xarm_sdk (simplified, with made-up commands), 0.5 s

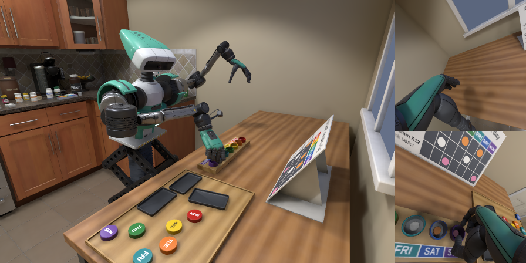R 490 -136 40, -11 6 -99, 88 -46 -12, 13, tips 18 27 106, 17 67 108, 6 43 74, -10 40 66, -21 39 59. L 430 421 309, 1 0 -100, -91 -42 -1, 96, tips 15 12 123, 21 -106 124, 4 -106 125, -13 -107 122, -28 -104 102. Base. Camera 776 -893 464, -41 85 -34, 90 43 0
right.set_servo_cartesian([489.7, -136.2, 39.6, -173.1, 0.0, 62.3])
right.set_gripper_position(113)
right.move_thumb(17.6, 27.2, 106.1)
right.move_index(17.2, 67.0, 107.8)
right.move_middle(6.0, 43.0, 73.7)
right.move_ring(-10.1, 40.3, 66.1)
right.move_little(-21.4, 39.1, 59.5)
left.set_servo_cartesian([430.4, 420.9, 308.9, -179.5, -0.1, -65.0])
left.set_gripper_position(850)
left.move_thumb(15.1, 12.0, 123.1)
left.move_index(21.1, -105.7, 124.2)
left.move_middle(4.0, -106.2, 125.3)
left.move_ring(-12.5, -106.9, 121.6)
left.move_little(-28.1, -104.4, 102.2)
base.move(0.0, 0.0, 0.0)

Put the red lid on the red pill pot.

right.set_servo_cartesian([489.1, -135.8, 66.0, -172.7, 0.2, 62.2])
right.set_gripper_position(116)
right.move_thumb(17.6, 27.3, 106.0)
right.move_index(17.1, 66.9, 107.7)
right.move_middle(6.0, 43.2, 73.4)
right.move_ring(-10.1, 40.3, 66.2)
right.move_little(-21.1, 39.1, 59.5)
left.set_servo_cartesian([430.4, 420.8, 308.9, -179.5, -0.1, -65.0])
